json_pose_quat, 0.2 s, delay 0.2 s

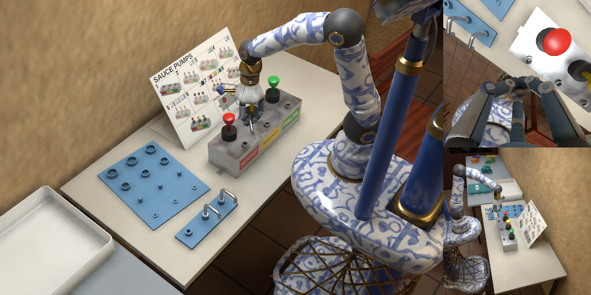R 395 108 1032, -9 14 -99, 11 -98 -15, 0, tips 0 -3 145, 6 5 146, -6 5 144. Base. Camera -317 1070 2153, 45 -53 -72, -77 -64 -1
{"arm": {"position": [0.395, 0.108, 1.032], "rotation": [0.071, -0.995, -0.057, 0.040], "gripper": 0.000, "thumb": [0.000, -0.003, 0.145], "index": [0.006, 0.005, 0.146], "middle": [-0.006, 0.005, 0.144]}, "base": [0.000, 0.000, 0.000]}

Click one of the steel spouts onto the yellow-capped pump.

{"arm": {"position": [0.386, 0.188, 1.034], "rotation": [0.114, -0.988, -0.085, 0.058], "gripper": 0.019, "thumb": [0.000, 0.015, 0.133], "index": [-0.018, -0.010, 0.126], "middle": [0.014, -0.008, 0.128]}}
